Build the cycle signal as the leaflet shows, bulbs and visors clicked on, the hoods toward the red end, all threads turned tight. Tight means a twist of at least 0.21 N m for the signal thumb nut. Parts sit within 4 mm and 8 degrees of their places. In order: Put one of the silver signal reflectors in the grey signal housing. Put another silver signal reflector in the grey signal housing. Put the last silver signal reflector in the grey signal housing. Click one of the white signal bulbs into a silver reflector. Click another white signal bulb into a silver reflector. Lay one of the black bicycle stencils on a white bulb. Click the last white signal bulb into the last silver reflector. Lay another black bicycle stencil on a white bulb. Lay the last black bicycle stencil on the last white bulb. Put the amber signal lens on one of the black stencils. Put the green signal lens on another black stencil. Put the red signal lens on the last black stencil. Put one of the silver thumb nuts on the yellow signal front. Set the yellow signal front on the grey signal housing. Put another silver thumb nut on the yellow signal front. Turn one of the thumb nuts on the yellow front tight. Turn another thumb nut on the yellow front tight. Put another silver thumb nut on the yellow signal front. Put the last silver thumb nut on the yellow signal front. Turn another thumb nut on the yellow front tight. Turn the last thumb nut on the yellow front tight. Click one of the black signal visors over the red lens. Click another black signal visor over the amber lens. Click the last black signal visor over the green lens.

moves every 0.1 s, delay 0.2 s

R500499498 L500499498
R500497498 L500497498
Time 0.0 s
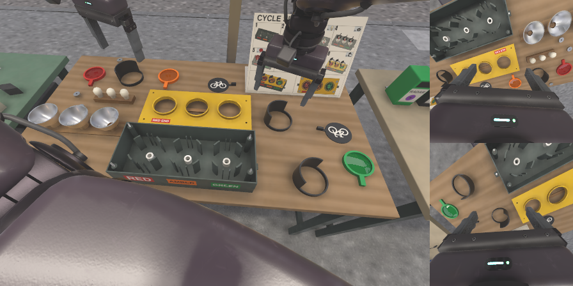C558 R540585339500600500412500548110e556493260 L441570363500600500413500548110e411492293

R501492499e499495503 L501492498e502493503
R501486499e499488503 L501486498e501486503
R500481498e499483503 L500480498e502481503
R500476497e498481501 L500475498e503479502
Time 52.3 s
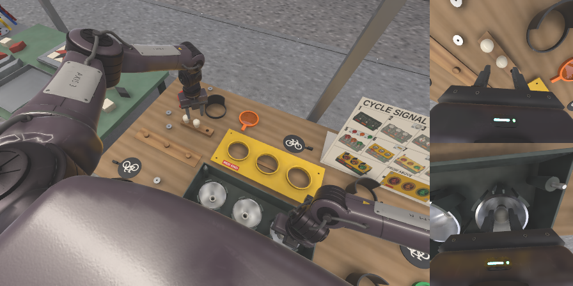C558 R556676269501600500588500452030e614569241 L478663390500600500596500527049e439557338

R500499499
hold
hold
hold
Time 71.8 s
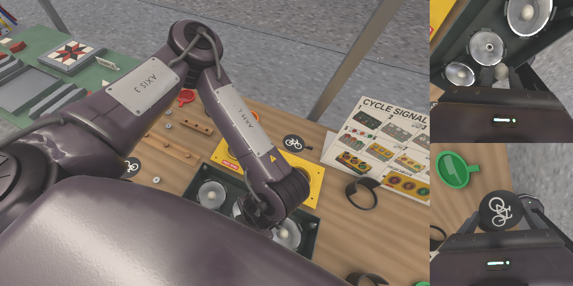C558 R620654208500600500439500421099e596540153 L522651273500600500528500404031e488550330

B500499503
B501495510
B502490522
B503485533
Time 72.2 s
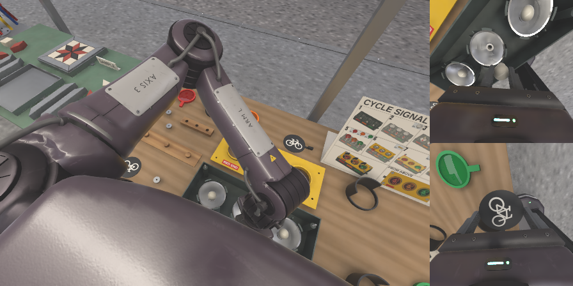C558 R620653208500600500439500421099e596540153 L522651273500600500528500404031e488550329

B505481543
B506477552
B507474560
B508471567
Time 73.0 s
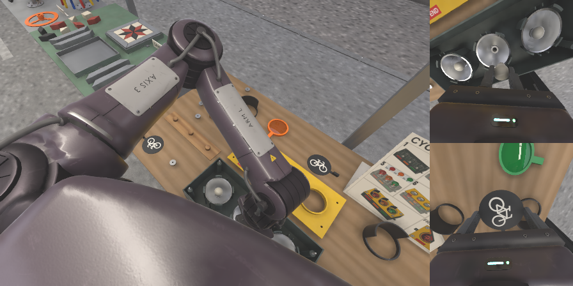C558 R620654208500600500439500421099e596540153 L522651273500600500528500404031e488550330

B509468573
B508470569
B508473564
B507476557
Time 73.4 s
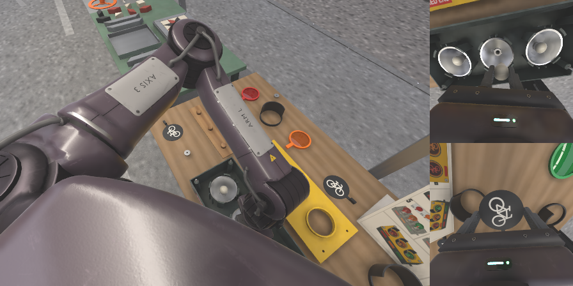C558 R620654208500600500439500421099e596540153 L522651273500600500528500404031e487550330

B505479549
B504483540
B503487529
B502492518
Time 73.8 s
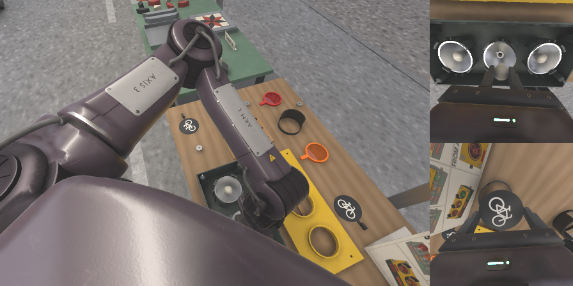C558 R619654208500600500439500421099e595540153 L522651273500600500528500404031e487550330

hold
hold
hold
hold
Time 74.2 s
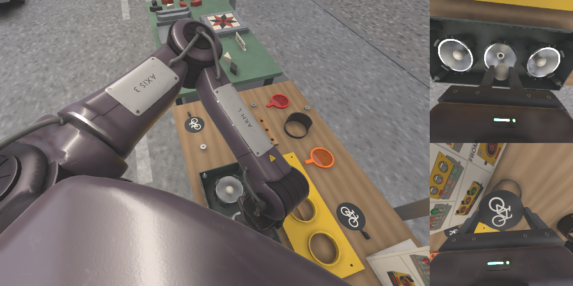C558 R619654208500600500439500421099e595540153 L522651273500600500528500404031e487550330

hold
hold
L499513500
L498527500
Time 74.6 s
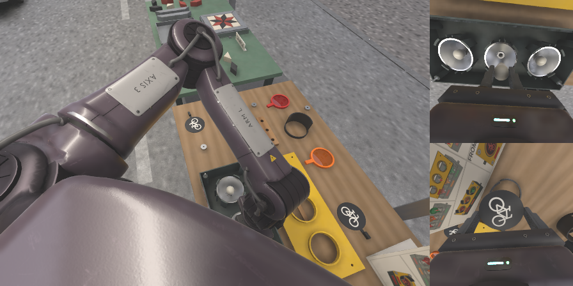C558 R620654208500600500439500421099e596540153 L522651273500600500528500404031e488550329

L498533500
L498534501500499499500
L499528500
L499519500
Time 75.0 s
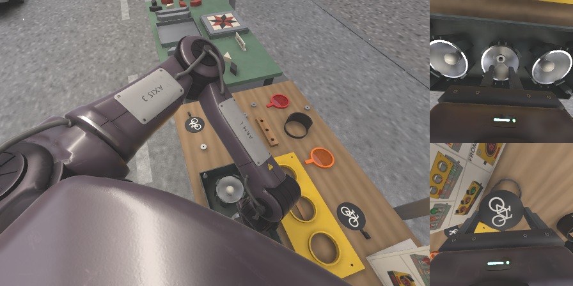C558 R620654208500600500439500421099e596540153 L522665274500600500528500404031e489559328

L499509500
L499502500
L498500499
hold
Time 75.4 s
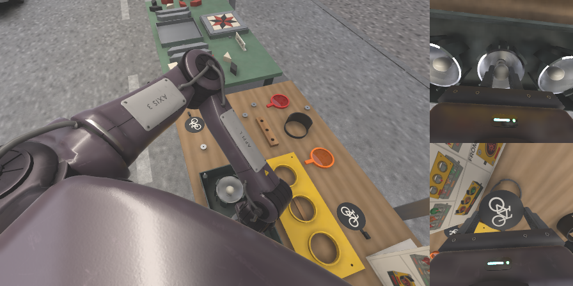C558 R620654208500600500439500421099e596540153 L522671274500600500528500404031e489562327

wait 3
L498499500
hold
L498500500
L498502499
L498504499
L499505499
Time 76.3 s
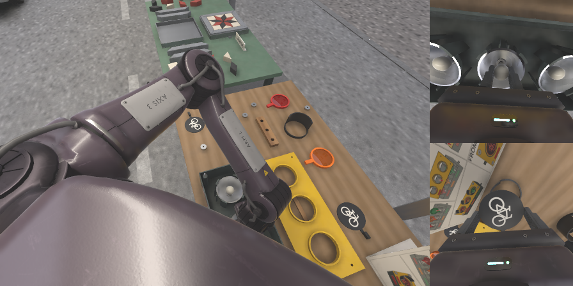C558 R620654208500600500439500421099e596540153 L522671274500600500528500404031e489563327

L499505500
L499505500
L499505500
L499505500
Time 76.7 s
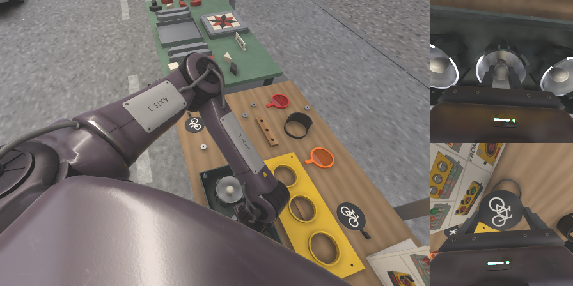C558 R620654208500600500439500421099e596540153 L522673274500600500528500404031e489564327

L498505499
L498505499
L499499500
hold
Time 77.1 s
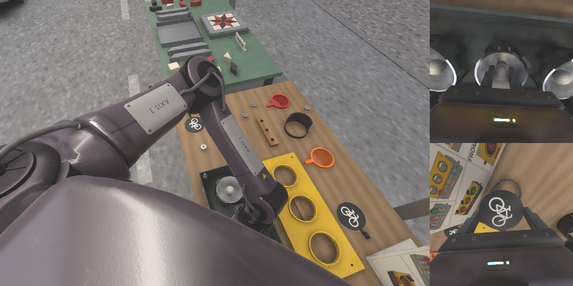C558 R620654208500600500439500421099e596540153 L522675274500600500528500404031e489565327

L499500499
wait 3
L498503499
L498507499
L498509499
L498512500
